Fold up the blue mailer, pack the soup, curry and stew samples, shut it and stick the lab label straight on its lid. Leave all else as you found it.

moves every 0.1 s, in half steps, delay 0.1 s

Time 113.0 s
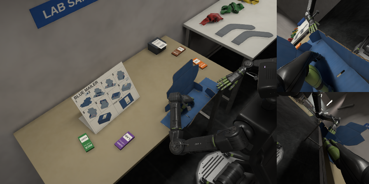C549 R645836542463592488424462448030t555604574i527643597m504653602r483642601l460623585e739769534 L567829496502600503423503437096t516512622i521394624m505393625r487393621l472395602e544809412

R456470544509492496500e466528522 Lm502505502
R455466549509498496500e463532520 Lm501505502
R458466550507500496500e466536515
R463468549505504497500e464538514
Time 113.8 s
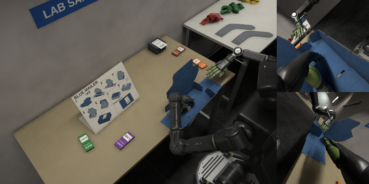C549 R630822565468595497421472445030t555604574i527643597m504653602r483642601l460623585e722786542 L567829496502600503422503437096t516512622i521394624m504393625r487393621l472395602e544809412

R499488543493518495500e475536499
R504494538491520496500e481534496
R507498533491520496500r500499500e482532494
R508500529491518496500r500503496e484528493
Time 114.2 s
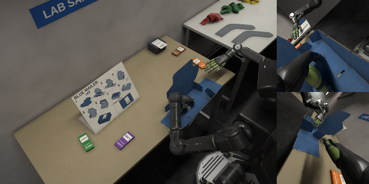C549 R630820575470595496413471459030t555604574i527643597m504653602r483642601l460623585e717794541 L567829496502600503422504437096t516512622i521394624m504393625r487393621l472395602e544809412

R509502523491514498500e487524495
R510504518491512498500e491518496
R507504513493510497500e493512497
R504502507e495508497
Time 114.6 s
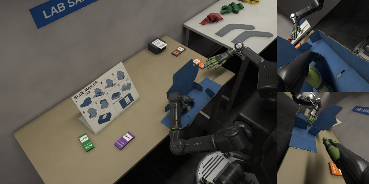C549 R633821579471595492409470470030t555604574i527643597m504653602r483642602l460623585e715798540 L567829496502600503422504437096t516512622i521394624m504393625r487393621l472395602e544809412

R500500502500502498500
Lm501506501
R498498498500500500500
hold
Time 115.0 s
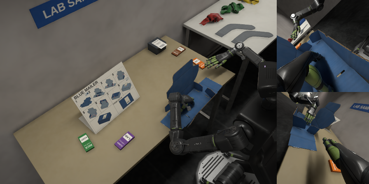C549 R634822580472596492408471473030t555604574i527643597m504653602r483642601l460623585e715799540 L567829496502600503422503437096t516513622i521394624m504394625r487393621l472395602e544809412

hold
R496500501
hold
Lm501506502
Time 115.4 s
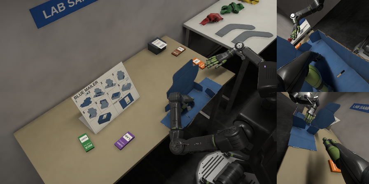C549 R633822580472596492408471472030t555604574i527643597m504653602r483642601l460623585e714799540 L567829496502600503422503437096t516513622i521394624m504394625r487393621l472395602e544809412

hold
R493500497
R477510497500498502500
R454520496499494504500
R429534495497492505500
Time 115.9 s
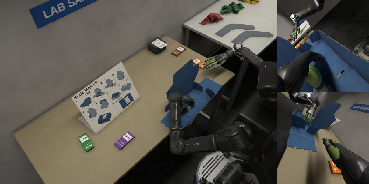C549 R628824580470595491410469471030t555604574i527643597m504653602r483642601l460623585e710801540 L567829496502600503422503437096t516513622i521394624m504394625r487393621l472395602e544809412

R412544492497490507500
R406546490497488507500 Lm502506503
R407542485499490506500
R408532471499492506500r500499500
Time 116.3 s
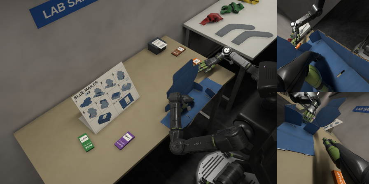C549 R611833578467593486413464465030t555604574i527643597m504653602r483642601l460623585e696805541 L567829496502600503422504437096t516512622i521394624m504394625r487393621l472395602e544809412

R413524457499494506500r500503496
R416516444499494504500
R421508435499494504500r499505494 Lm501506501
R432498431499494504500
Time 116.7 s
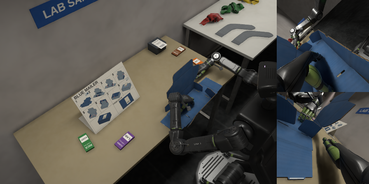C549 R592838568464592483417461461030t555604574i527643597m504653602r483642602l460623585e682809539 L567829496502600504422504437096t516512622i521394624m504394626r487393621l472395602e544809412

R451496433498492502500e486512491
R478492447500490500500r500499500e499506496
R503490465500490500500r500503496
R514494479500496500500
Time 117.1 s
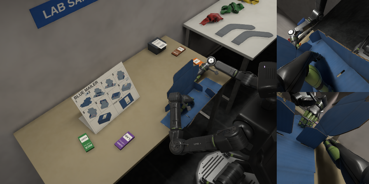C549 R584836554465592480420460455030t555604574i527643597m504653602r483640603l460623585e678812536 L567829496502600503422503437096t516512622i521394624m504393625r487393621l472395602e544809413

R515496486500502502500t501500500
R514498487500504502500t502500500 Lm500506502
R512498489500504500500t502500499
Rt504500499r500499500 Lm498506502
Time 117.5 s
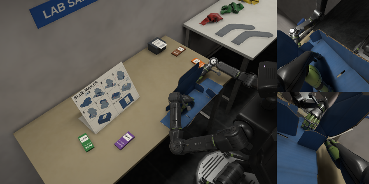C549 R587836552464591481419459457028t550605575i527643597m504653602r483642601l460623585e683814536 L567829496502600503422503438096t515512622i521394624m506393625r487393621l472395602e544809413

Rt507499499r500503496
R492496502 Lm497506502
R487498507
R486500511502498500500t506498498 Lm497507502
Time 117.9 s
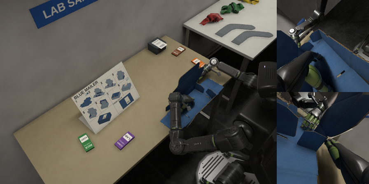C549 R586836553464591481419459457030t556604574i527643597m504653602r483642601l460623585e682813536 L567829496502600503422503438096t514512622i521394624m505393625r487393621l472395602e544809413

R487500515500496500500
R487500517500496500500t500500501 Lm497507502
R493502524r500499500 Lt498495501
R513500542t497501501r499503496
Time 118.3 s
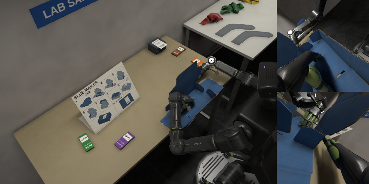C549 R584836557465591480420459455030t558603574i527643597m504653602r483641602l460623585e677811537 L567829495502600503421503438096t514512622i521394624m505393625r487393621l472395602e544809413

R535500560502500498500
R551500575503500497500t498501500
R556500578503502497500 Lt499495501m497507502
R546500564r500503496
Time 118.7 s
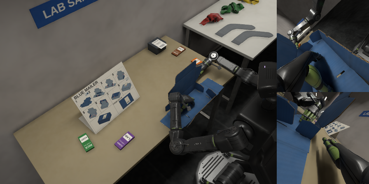C549 R594837572466592481420461455029t556604574i527643597m504653602r482642601l460623585e678805541 L567829495502600503421504438096t514512622i521394624m504393625r487393621l472395602e544809413

R532500544t501500500
R515500523502500498500
Lm497507501
Rt499500500
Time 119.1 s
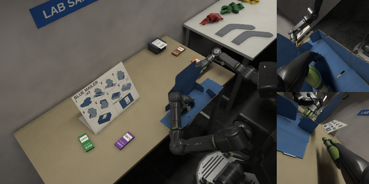C549 R599837578466592482419462455030t558603574i527643597m504653602r483642601l460623585e677802542 L567829495502600503421504438096t514512622i521394624m504393625r487393621l472395602e544809413

hold
Rt498501500
hold
R500500500
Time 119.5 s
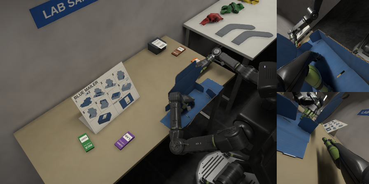C549 R599837578467593482419462455029t556604574i527643597m504653602r483642601l460623585e677802542 L567829496502600503421503438096t514513622i521394624m504393625r487393621l472395602e544809413

Rt499500500 Lm497508502
Lt500495500
Lt500495501
Lm497508503
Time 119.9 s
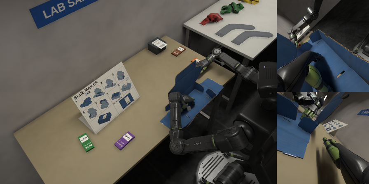C549 R599837578467593482419462455029t555604574i527643597m504653602r483642601l460623585e677802542 L567829496502600503421503439096t514513621i521394624m504393625r487393621l472395602e544809413

hold
hold
Lm497507502
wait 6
R521498491
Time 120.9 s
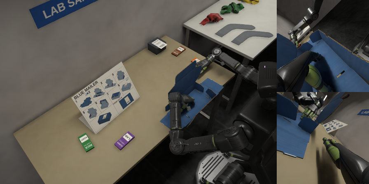C549 R599837578467593482419462455029t555604574i527643597m504653602r483642601l460623585e677802542 L567829496502600503421504439096t515513622i521394624m504394626r487393621l472395602e544810413

R546498484500502498500
R573498476 Lm496507501
R591494468498502500500e613520484
R601494466498504500500
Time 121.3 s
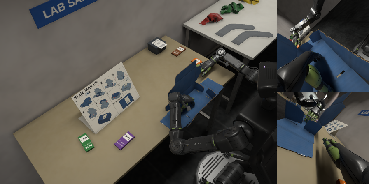C549 R611836574467593483418463456029t555604574i527643597m504653602r483642601l460623585e696807540 L567829496502600503421504439096t515513622i521394624m504394625r487393621l472395602e544810413

R601496464 Lt500495501
R596498461 L495526497t501495501
R591502456498500500500 Lm497506502
R586506445498500502500
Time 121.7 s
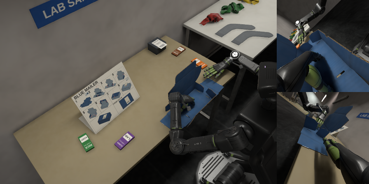C549 R631835566467593483418463458029t555604574i527643597m504653602r483642601l460623585e715807534 L567829495502600503421503439096t514513622i521394624m504394625r487393621l472395602e544810413

R580510436497500503500
R577512430497498503500e585486439
R575512429497498503500e570502426
R564512427 Lm498507502
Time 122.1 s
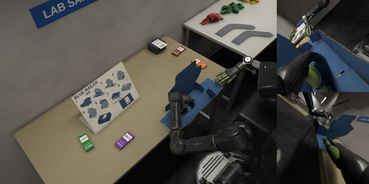C549 R650837552464592482419460458029t555604574i527643597m504653602r483642601l460623585e737804522 L567829495502600503421503439096t514512622i521394624m503394625r487393621l472395602e544810413

R549512422498498500500 Lt502496501
R514508413499498496500
R482506406501498494500
R455504407501498494500
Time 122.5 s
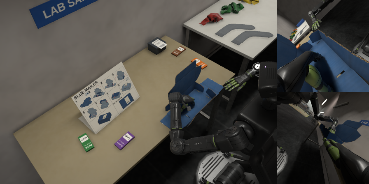C549 R659839531465592482419460457029t555604574i527643597m504653602r483642601l460623585e749805503 L567829495502600503421504439096t514513622i521394624m504394625r487393621l472395602e544809413

R441504415501500496500e501504494
R433504418e491506508 Lt503496501
R428504423500498500500
R429498438 Lm498506502
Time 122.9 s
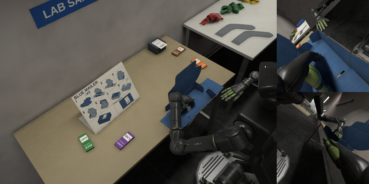C549 R647840512467593483418463456029t555604574i527643597m504653602r483642601l460623585e747807505 L567829495502600503421504439096t514513622i521394624m504394625r487393621l472395602e544809413

R437492456
R451486482
R464482504 Lt503496501
R483488508498498500500
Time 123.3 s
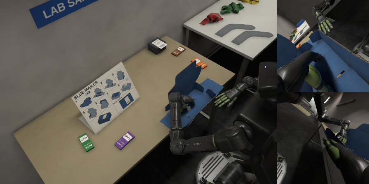C549 R636838504467593483418463456029t555604574i527643597m504653602r483642601l460623585e741811510 L567829495502600503421504439096t514512622i521394624m504394625r487393621l472395602e544809413

R499498504r500499500
R516506509500504502500r500503496
R526512517500506502500 Lt503496501m498506502
R519508512
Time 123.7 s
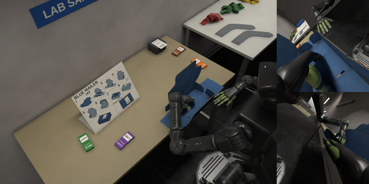C549 R637837506466592483418462457029t555604574i527643597m504653602r483641603l460623585e743809508 L567829495502600503421504439096t515512622i521394624m504394625r487393621l472395602e544809413

Lt504496501
hold
hold
hold
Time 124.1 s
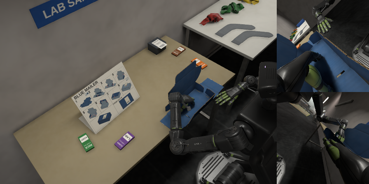C549 R639838507466592483418462457029t555604574i527643597m504653602r483642601l460623585e744809508 L567829496502600503421504439096t515512622i521394624m504394625r487393621l472395602e544809413

hold
R530508533498508500500
R563514562497516503500
R572518568497518505500
R567522563497520505500 Lm498506501
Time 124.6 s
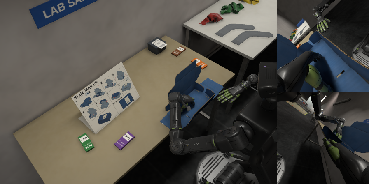C549 R646839513464592484416460462029t555604574i527643597m504653602r483642601l460623585e749806502 L567829496502600503421504439096t515512622i521394624m504394625r487393621l472395602e544809413

R554528552497526507500
R539536539496528511500
R516550527497524513500 Lt504496501
R492560522497516513500
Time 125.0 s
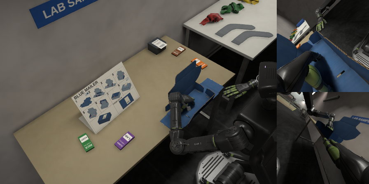C549 R659847525453588490414452481029t555604574i527643597m504653602r483642601l460623585e751812484 L567829496502600503421503439096t515512622i521394624m504394625r487393621l472395602e544809413

R475544526498506511500
R468520533499498506500
R470498533500496500500
R477482527500494498500
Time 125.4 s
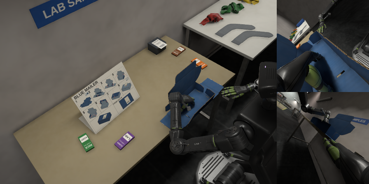C549 R654854531446584490417446485029t555604574i527643597m504653602r483642601l460623585e745818488 L567829496502600503421503439096t515513622i521394624m504394625r487393621l472395602e544809413

R484468520502492498500 Lt504496501m498506502
R487454515501492496500
R485448517501490494500m499500500r500499500l496502498
R485450516500484492500r499503496l498501499 Lm498506502
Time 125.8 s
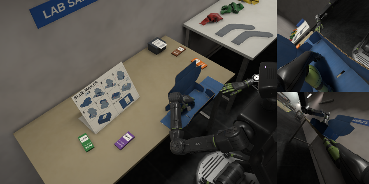C549 R651847535449585488417448479028t555604574i527643597m505651604r483642601l461623586e744815497 L567829496502600503421503439096t515513622i521394624m504394625r487393621l472395602e544809413

R481452514502480491500
R479450515502476491500l499501498
R473444518504472491500m500503497
R469440519506470490500r500503496l500501498e466458587
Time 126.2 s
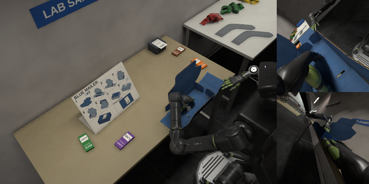C549 R648836538458589482419454464028t555604574i527643597m504650605r482642601l460623586e741808513 L567829496502600503421503439096t515513622i521394624m504394625r487393621l472395602e544809413

R464438512506470489500m500504496l500501499
R458436505506470489500m500504495
R452438496507474492500m500505495
R448444487505480495500l500502498
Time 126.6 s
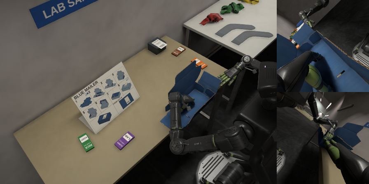C549 R641823541470593478426463444029t555604574i527643597m504653602r483642601l460623585e729802530 L567829496502600503421503439096t515513622i521394624m504394625r487393621l472395602e544809413

R453458483503486497500
R465472487502492498500m500503496
R480486492500496500500
hold
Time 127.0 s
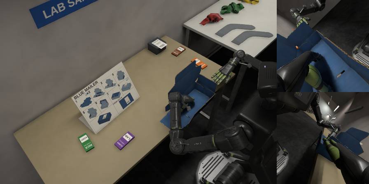C549 R633815538475594477431466436031t555604574i527643597m504657598r483642601l460624585e720802535 L567829496502600503421503439096t515513622i521394624m504394625r487393621l472395602e544809413

Rm500501499
Rm500499500
Rm500499501
Rt503499501i500499501m500498502r500504495
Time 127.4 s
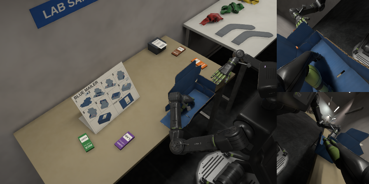C549 R632815537474594477431466436030t555604574i527643597m504655600r483642601l460624585e720802535 L567829496502600503421503439096t515513622i521394624m504394625r487393621l472395602e544809413

Rt518483510i498492509m500496504r500503496
Rt522455528i496480518m500482514r501496504l501498502
Rt502427543i496472522m500467519r503481515l505492509
Rt461412540i497473517m500464516r504474517l509486514 Lt503496501
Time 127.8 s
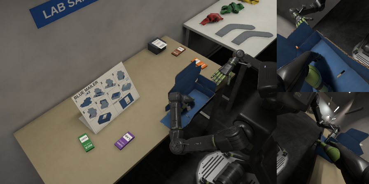C549 R632815537474594477431465436045t576576593i524630611m504641614r484638605l461621587e720802535 L567829496502600503421503439096t515513622i521394624m504394625r487393621l472395602e544809413

Rt444431524i498481510m500473508r503474512l509486512
Rt453457505r502483505l506491507
Rt477479497m500493501r501492501l503496503 Lm497506502
Rt490491497r500498500
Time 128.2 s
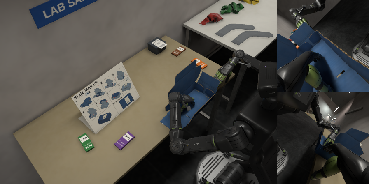C549 R632815537474594477431466436096t519491624i521606624m504606626r488607622l471605602e720802535 L567829496502600503421504439096t515513622i521394624m504394625r487393621l472395602e544809413

hold
Rm500499499
Lm497505502
Rm499501499
hold
Rm499502500
Rm500502500
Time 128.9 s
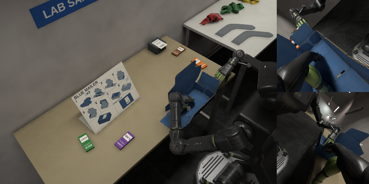C549 R632815537475594477431466436096t515488623i521606624m504605625r487607622l472605602e720802535 L567829496502600503421504439096t515513622i521394624m504394625r487393621l472395602e544809413

Rm500502500
R496498499t500510502i500494501m500492500r500493500l500495503
R487492495t500515502i500489501m500488500r500488500l500491505
R476484491498498500500i500486500m500488500r500488500l500491505
R465476487497496503500i500488500m500488500r500488500l501490504
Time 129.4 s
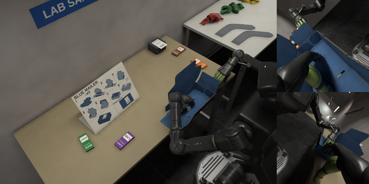C549 R630813536474594476432465436079t515500625i521594625m504594625r487595622l472597606e718803536 L567829496502600503421504439096t515513622i521394624m504394625r487393621l472395602e544809413

R455472483497496503500t500504500i500488500m500489500r500488500l501490503 Lt503496501
R455472481498496502500t500500498i500494500m500495500r500495500l500491502
R457478481497496503500t500501498i500496500m500496500r500495500
R461486482495498503500t500503499i500499500m500499500l500498500
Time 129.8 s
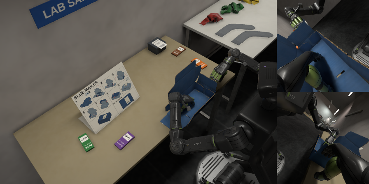C549 R621808532473593473435462434064t515504625i521583625m504583625r487586622l472585609e708804539 L567829496502600503421504439096t515512622i521394624m504394625r487393621l472395602e544809413

R463494481495500505500t500510500i500493500m500496500
R465496481495500505500t501526498i500485499m500493499
R467500480495500505500t502534494i499482497m500491498
R468504482497500505500t500495500i500506500m500505500
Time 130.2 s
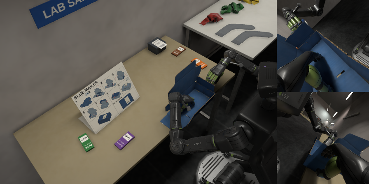C549 R614807528470590469436457436028t516529623i521569624m504574624r488583622l473585609e703807539 L567829496502600503421504439096t515512622i521394624m504394625r487393621l472395602e544809413

R470508484497500503500m500510501
R472510486497500503500m500511502 Lm498505501
R475512487497500503500i500506500m500508501
R477516487i500505500m500506501 Lt502496501
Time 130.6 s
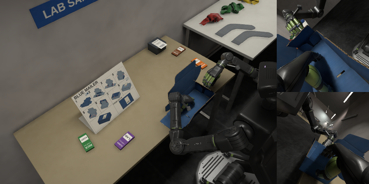C549 R608809525467589467438454437054t515512624i521580625m504582625r488583622l473585609e699810538 L567829496502600503421503439096t515513622i521394624m504394625r487393621l472395602e544809413

R481520486502500500500i500505501
R483522487503502497500
R483524489505500495500
R482522492512500489500
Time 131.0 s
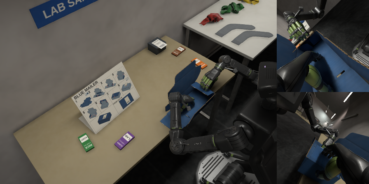C549 R605813522469590469437456436059t515511624i521585626m504586625r488583622l473585609e697812537 L567829496502600503421503439096t515513622i521394624m504394625r487393621l472395602e544809413

R480520494517500482500i500498500m499500501
R479518496520500479500 Lm498504502
R479518496524500477500i500498499m500498501
R483520498527500474500i500498499m500497500
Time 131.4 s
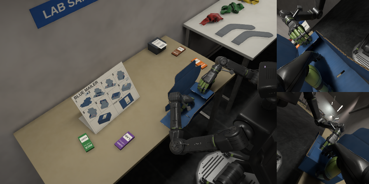C549 R602817522480596480433472432059t515511624i521583626m504586626r488583622l473585609e692809539 L567829496502600503421503439096t515512622i521394624m504393625r487393621l472395602e544809413

R487520497526502476500m500497500
R491516496521502481500m500497500
R495512497514500487500
R498506498507500492500m500498500 Lm497505502
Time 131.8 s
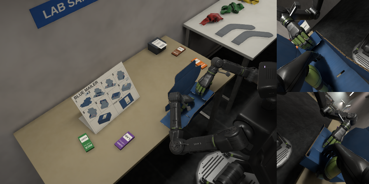C549 R600821522497600498430497429056t515511624i521582625m504583626r488583622l473585609e683804542 L567829496502600503421503439096t515512622i521394624m504393625r487393621l472395602e544809413

Ri500501501
hold
Rm500498499
hold
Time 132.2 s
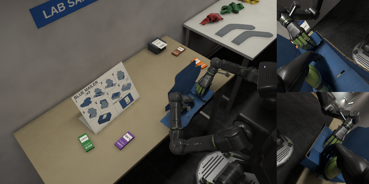C549 R600821521498600499429498429057t515511624i521583626m504582626r488583622l473585609e683804542 L567829496502600503421504439096t515512622i521394624m504393625r487393621l472395602e544809413

Rt500503500i500497500r500496500l500497500
R498502502t500505500i500496500m500499500r500495500l500495500
R498504502t499500500i500500499r500495500l500495500 Lm498506501
R500506502502500498500t500507500i500498500m500498500r500498500
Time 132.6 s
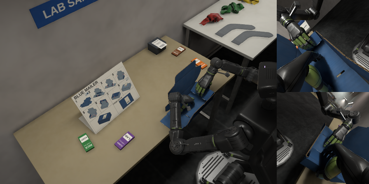C549 R600822522498600498429498429055t515512625i521581626m504582625r488578622l473580609e683804542 L567829496502600503421503439096t515512622i521394624m504393625r487393621l472395602e544809413

R500508502
R500508502i500497500
R501510504t500506499i500496499m500496500r500498500l500498500
R501512504502500500500t500506499i500495499m500496500r500497500
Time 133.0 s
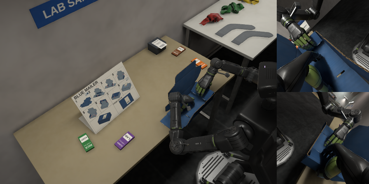C549 R601823522499600499429499429050t515516625i521580626m504581625r488577622l473579609e683804542 L567829496502600503421503439096t515512622i521394624m504393625r487393621l472395602e544809413

R501512504i500495500m500495500r500497500l500497500
R501510504t500505500i500495500r500497500l500497500 Lm497506502
R501512504t500506500m500496500r500497500l500497500
R503512503498500500500i500496500r500497500l500497500 Lt503496501
